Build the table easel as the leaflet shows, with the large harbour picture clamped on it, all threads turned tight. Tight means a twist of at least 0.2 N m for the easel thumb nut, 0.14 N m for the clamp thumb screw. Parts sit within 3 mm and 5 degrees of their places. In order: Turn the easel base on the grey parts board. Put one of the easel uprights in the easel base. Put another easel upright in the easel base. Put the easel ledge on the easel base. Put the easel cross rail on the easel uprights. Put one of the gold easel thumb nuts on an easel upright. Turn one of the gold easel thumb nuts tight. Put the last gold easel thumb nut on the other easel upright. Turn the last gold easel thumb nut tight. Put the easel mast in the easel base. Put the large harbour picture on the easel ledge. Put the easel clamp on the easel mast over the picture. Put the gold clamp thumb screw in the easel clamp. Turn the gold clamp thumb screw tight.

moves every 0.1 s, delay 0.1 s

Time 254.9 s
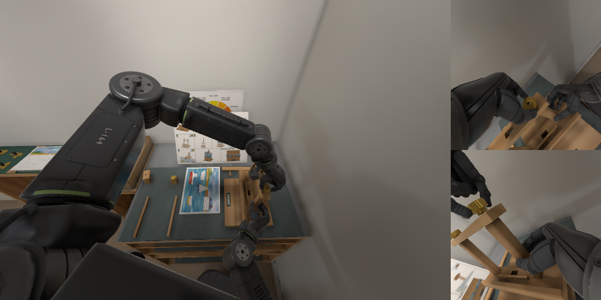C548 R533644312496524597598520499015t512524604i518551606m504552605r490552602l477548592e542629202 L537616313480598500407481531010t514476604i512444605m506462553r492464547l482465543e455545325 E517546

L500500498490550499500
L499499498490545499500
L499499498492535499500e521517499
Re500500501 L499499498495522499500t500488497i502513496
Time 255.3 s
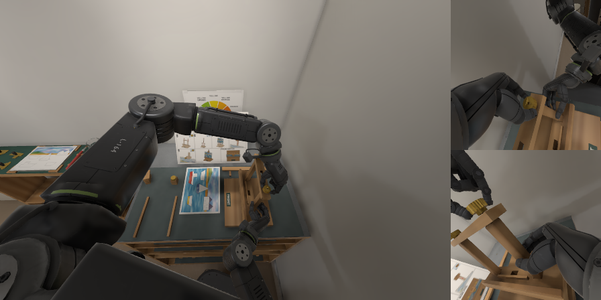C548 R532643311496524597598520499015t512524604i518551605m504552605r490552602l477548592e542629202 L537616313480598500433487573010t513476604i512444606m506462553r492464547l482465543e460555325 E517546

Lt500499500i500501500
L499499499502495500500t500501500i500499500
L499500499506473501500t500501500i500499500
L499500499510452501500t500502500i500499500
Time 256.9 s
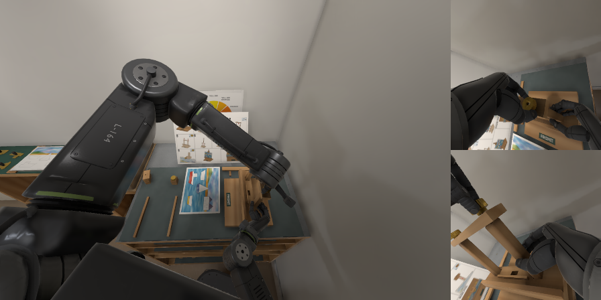C548 R533644312496524597598520499015t512524604i518551605m504552605r490552602l477548592e542629203 L537616313480598500428486432011t512478605i512444606m505464562r492466555l482467549e465536322 E517546

Lt503477491i504523491r500500497
Lt503478492m500500497l501500498
L500499498499505500500t503477491i504523491m500500497r500500498
L500499498496518500500t503477492r500500498l501500498
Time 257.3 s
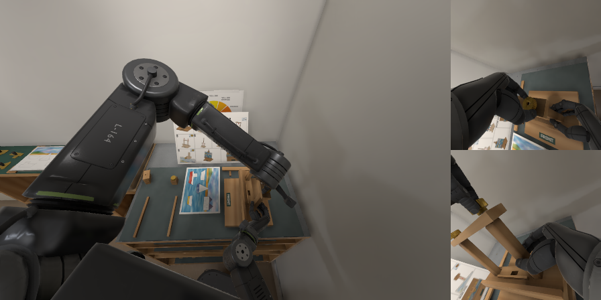C548 R533644312496524597598520499015t512524604i518551605m504552605r490552602l477548592e542629202 L537616313480598500427485434010t512477604i512445605m505464558r492466552l483467547e465536322 E517546

L500499499493532500500m500500497r500500498l500500498
L499499499491542500500t502482494i503518494r500500498l500500498e475500503
L499499499490547499500t501489497i502511497m500500498r500500498l500500498
L499499499490549499500t501487496i502513496m500500498r500500498
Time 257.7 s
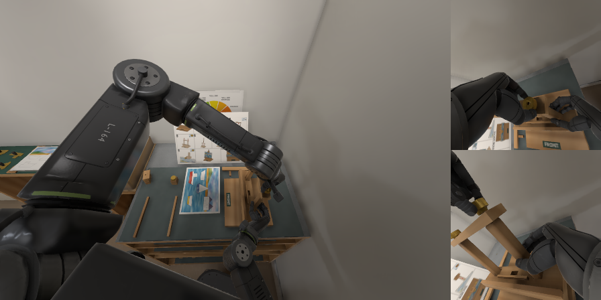C548 R533644311496524597598520499015t512524604i518551605m504552605r490552602l477548592e542629202 L537616313479598499408480466010t513477604i512444605m505464555r492467550l482467545e459536323 E517546

L500499499490549498500t502485495i503516495r500499498l500499498
L500499499490549498500t502483495i503519494m500499498
L500499499490549498500t502481494i504521493
L500499499490549499500t502479493i504523492m500499499r499499499l500499499
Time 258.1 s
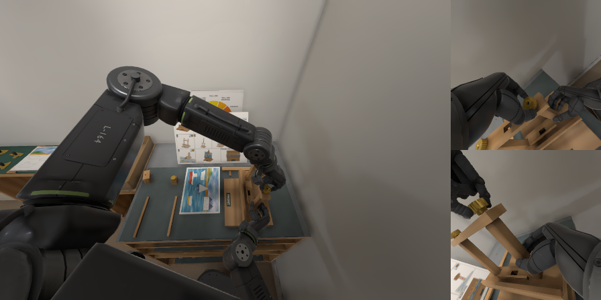C548 R533644311496524597598520499015t512524604i518551605m504552605r490552602l477548592e542629202 L537616313480598500404480518010t513477604i513444605m505463553r492466548l482466543e455543325 E517546

L499499498490549499500t502478492i504524491
L499499498490550499500e518534502
L499499498491546499500r500499499
Rt503521493r500496499 L499499498493536499500
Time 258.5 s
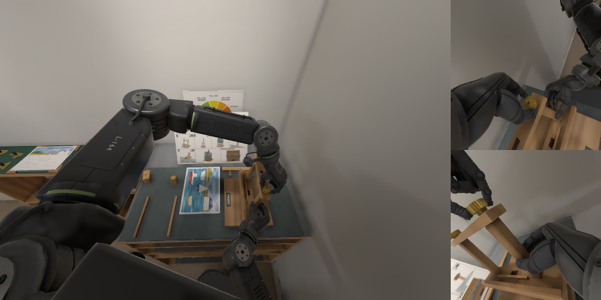C548 R532644311496524597598520499015t512524604i518551605m504552605r490552602l477548592e542629202 L537616313480598500429486569010t513476604i513444606m505462553r491465547l482465543e458554325 E517546

L499499498495524499500t501487496i502515495
Lt500498500i500503500r500501500
L498499499501497500500t500501500i500499500
L499499499506475501500t500501500i500499500e485484501
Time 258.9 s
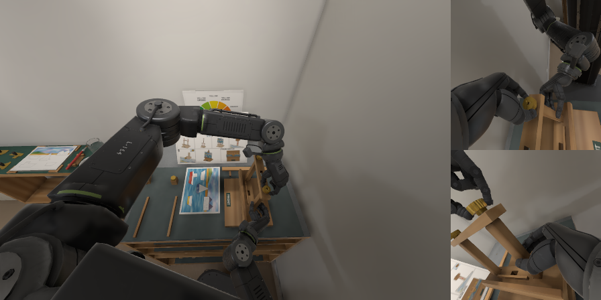C548 R532644311496524597598520499015t512524604i518551605m504552605r490552603l477548592e542629202 L537616313481598499439489579013t512478605i513443606m505462553r492465547l482465543e462557325 E517546

L499500499510454501500t501501500i501498500
L499499499513439501500t501502500i501498500e477455499
L499499499513433499500t500506500i500494500m500501503r500500503l500501502
L499498498513432498500t500505500i500496499m500500505r500501503l500502505e499446492
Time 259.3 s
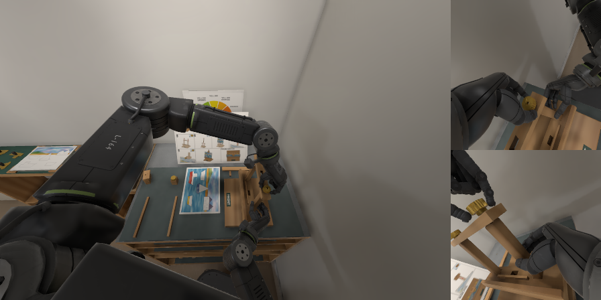C548 R533644312496524597598520499015t513524604i518551605m504552605r490552603l477548592e543629202 L537616313478598501408479534017t513481604i513439606m505463553r492465547l482465543e456545325 E517546

L500498497513433498500m500500505r500501506l500501503e507463493
L500498497513432498500m500500505
L501498498513435498500t500495500i499504500m500501505r500500505l501501504
L502497500512446497500t500494500
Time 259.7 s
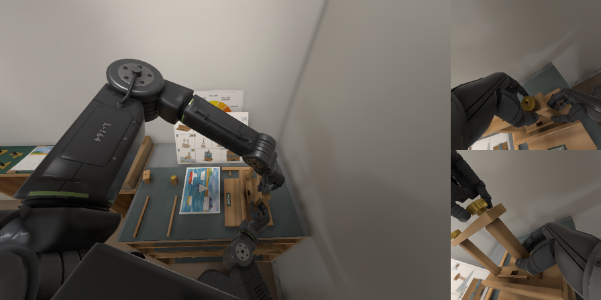C548 R533643312496524597598520499015t513524604i518551605m504552605r490552603l477548592e542629203 L537616313478598499410479463020t513483605i513438605m505463560r492467554l482467547e459536323 E517546

L502498500510460498500
Lt500496500i500505500m500500501
L500499499503488500500t500498500i500505500
Lt500501500i500505500
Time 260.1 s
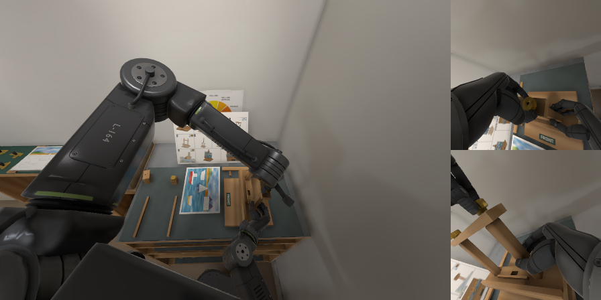C548 R533643312496524597598520499015t513524604i518551605m504552605r490552603l477548592e542629203 L537616313480598500428485432013t512479605i512443606m505464562r492466556l482468550e465536322 E517546

Lt501494499i501505499
Lt502485496i502512496m500500498r500500498l500499498
Lt502477493i503519493m500500497l500500498
L500499499500505500500t502477492i503520492r500500497l501500498
L500499499497518500500t502477492i503521492m500500497l501500498e490498501
